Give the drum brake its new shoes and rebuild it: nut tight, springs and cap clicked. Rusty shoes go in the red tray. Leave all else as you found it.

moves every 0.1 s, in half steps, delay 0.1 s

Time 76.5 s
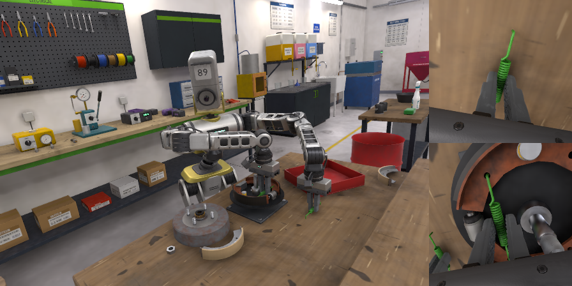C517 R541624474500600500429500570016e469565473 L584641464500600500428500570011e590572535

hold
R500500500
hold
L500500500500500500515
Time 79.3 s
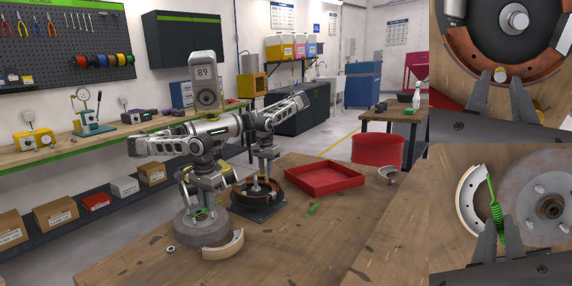C517 R484612426500600501429500570011e426565470 L546616495500600500428500570026e595551547

R422526434e486510502
R424532436e494510500
R430546440
R435562448
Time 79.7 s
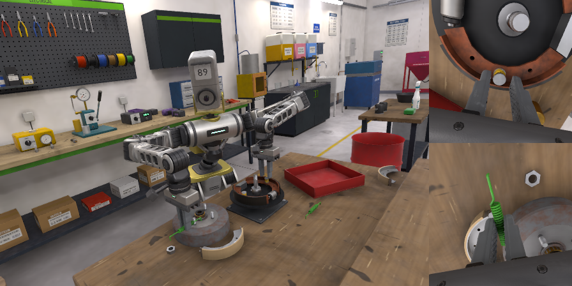C517 R467619412500600501429500570011e424569470 L546617495500600500428500570026e595551547

R451576461
R469580473
R486566486
R496546496
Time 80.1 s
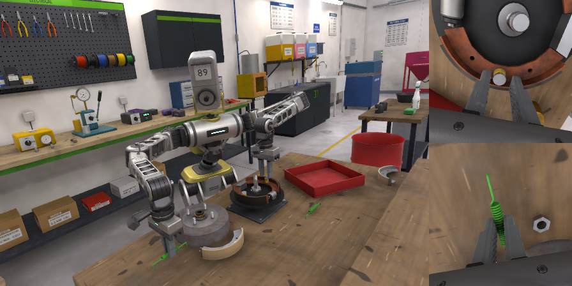C517 R457635404500600501429500570011e426576469 L546617495500600500428500570026e595551547

R500528500
R500516500
R502508500
hold
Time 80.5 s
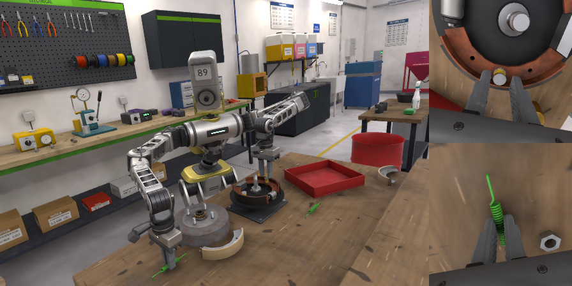C517 R457641404500600500429500570011e426578469 L546617495500600500428500570026e595551547

hold
R500500500
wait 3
R500500500500500500515 L500510500
L502520500
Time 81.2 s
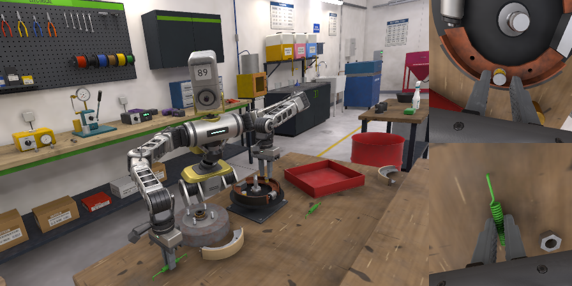C517 R457641404500600500429500570013e426578469 L546617495500600500428500570026e595551547

L502526500
R500498500 L500524500
R500488500 L500514500
R504474502 L500506500500500500474
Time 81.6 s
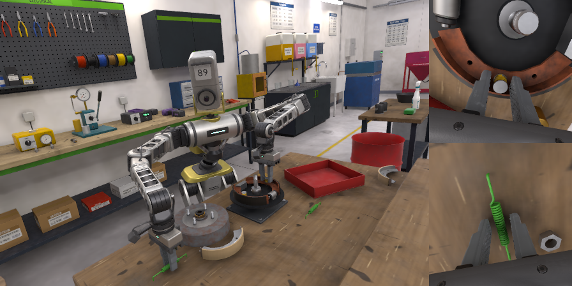C517 R457639404500600500429500570026e426578469 L546622495500600500428500570023e595553546

R512450512
R523434523
R541436541
R558450558 L500500500
